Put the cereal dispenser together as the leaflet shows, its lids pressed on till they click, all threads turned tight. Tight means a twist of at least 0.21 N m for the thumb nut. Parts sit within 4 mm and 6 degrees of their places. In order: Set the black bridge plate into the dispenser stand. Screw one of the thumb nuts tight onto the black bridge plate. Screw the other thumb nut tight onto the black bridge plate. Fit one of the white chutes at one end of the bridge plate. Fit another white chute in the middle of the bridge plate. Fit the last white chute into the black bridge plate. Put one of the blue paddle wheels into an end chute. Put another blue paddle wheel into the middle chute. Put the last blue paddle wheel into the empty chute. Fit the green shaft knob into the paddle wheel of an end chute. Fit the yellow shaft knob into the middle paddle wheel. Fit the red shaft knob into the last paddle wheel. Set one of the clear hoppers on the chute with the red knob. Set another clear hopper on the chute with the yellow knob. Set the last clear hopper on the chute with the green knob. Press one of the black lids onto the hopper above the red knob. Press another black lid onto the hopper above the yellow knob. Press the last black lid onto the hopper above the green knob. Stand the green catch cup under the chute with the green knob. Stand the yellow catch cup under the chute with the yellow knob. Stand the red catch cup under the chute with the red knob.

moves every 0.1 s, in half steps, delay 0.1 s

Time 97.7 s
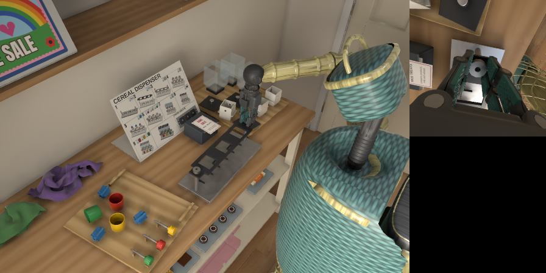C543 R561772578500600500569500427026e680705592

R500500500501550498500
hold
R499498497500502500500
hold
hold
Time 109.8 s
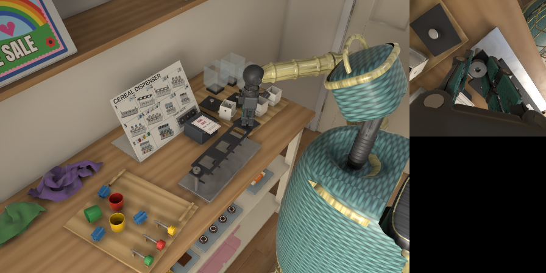C543 R561773578500600500496500400026e680705592

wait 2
R500498500500542500500
R500498500500584500500
R500498500500600500500e496504500
R500498500500602500500
R500498500502600501500
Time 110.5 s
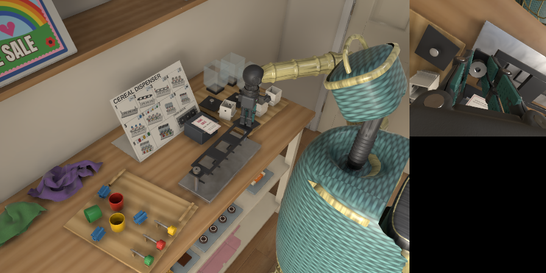C543 R561773578500600500449500414026e680705592

R500498500502600501500
R500498500500600500500
R500498500500600500500e502506501
R500498500502600501500
R500498500502600501500
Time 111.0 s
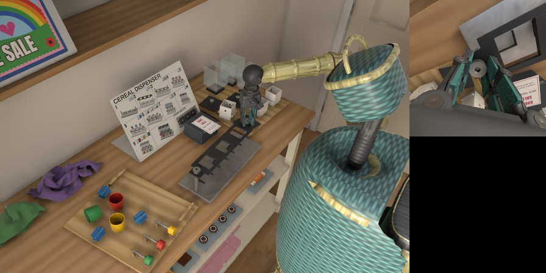C543 R561773578500600500400500490026e680705592

R500498500502600501500
R500498500502602501500
R500498500502602501500
R500498500502600501500
R500498500502600501500e498504499
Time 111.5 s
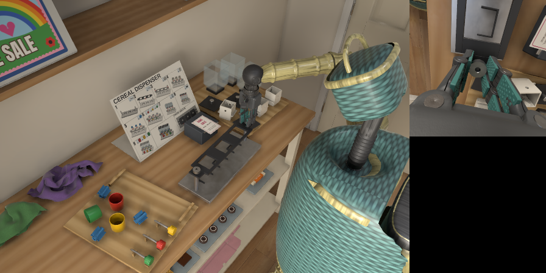C543 R561773578501600500434501575026e680705592

R500498500502600501500
R500498500503600499500
R501498498503598499500
R500498500503600499500
R501498498503600499500e497506501
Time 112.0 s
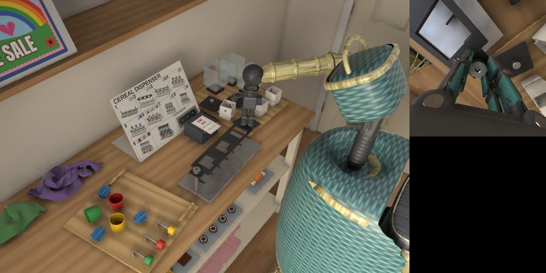C543 R561773578500600499521501598026e680705592

R501498498503600499500
R501498498503600499500
R500498500503600499500
R500500500503600499500
R500500500503600499500
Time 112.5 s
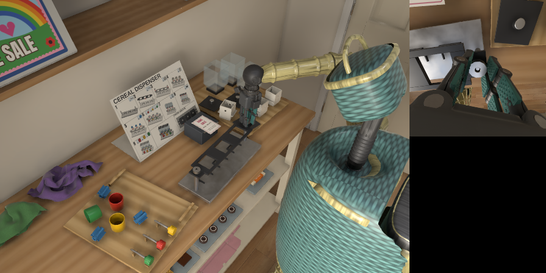C543 R561773578500600500591500540026e680705592

R500500500503600499500
R500500500500602500500e500504500
R500500500500602500500
R500500500502600501500
R500500500502600501500
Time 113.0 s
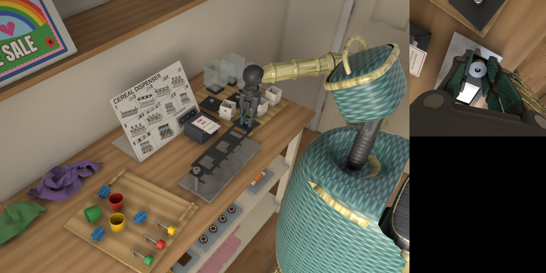C543 R561773578500600500586500450026e680705592

R500500500502588501511
R500500500502550501500
hold
R499498497
hold
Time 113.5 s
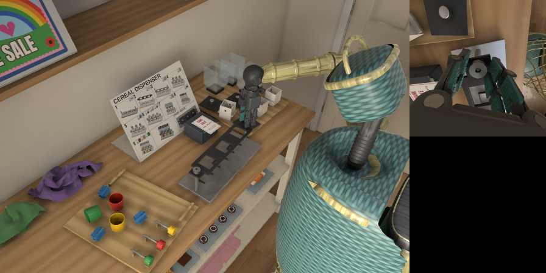C543 R561773578500600501543500410037e680705592

hold
hold
R501500498498458499500e500506500
R501500498499416497500
R498500499500400500500
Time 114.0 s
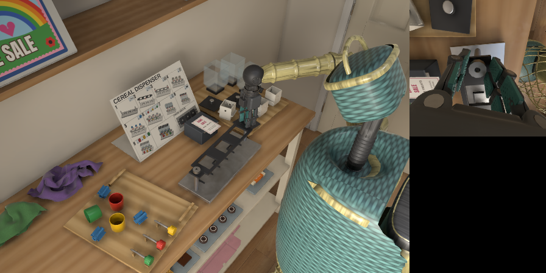C543 R561773578500600500561500421037e680705592

R498498499500400500500
R501498498500400500500
R499498497500400500500e502506501
R499500497500400500500
R500500500501400498500
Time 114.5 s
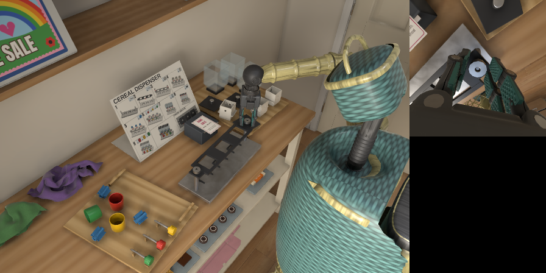C543 R561773578500600500600500503037e680705592

R500500500501400498500
R498498499498400499500
R498498499498400499500
R501498498500400500500
R501500498500398500500e503504499
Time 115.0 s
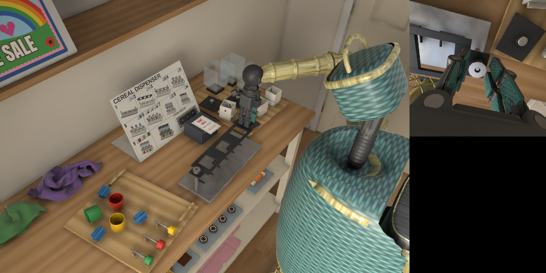C543 R560773578501600500556500583037e679705592

R501500498500400500500
R498498499500400500500
R498498499500400500500
R498500499499400497500
R501500498499400497500e499508502
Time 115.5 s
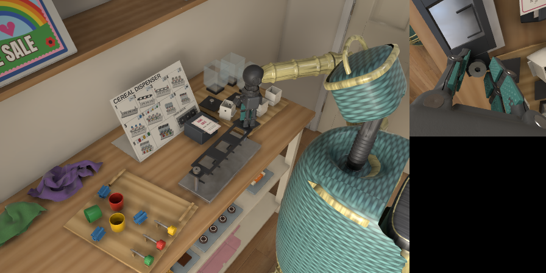C543 R561773578500600500466500594037e680705592

R501500498500402500500
R501500498500400500500
R498498499500406500500
R498498499500442500500
R498498499500478500500
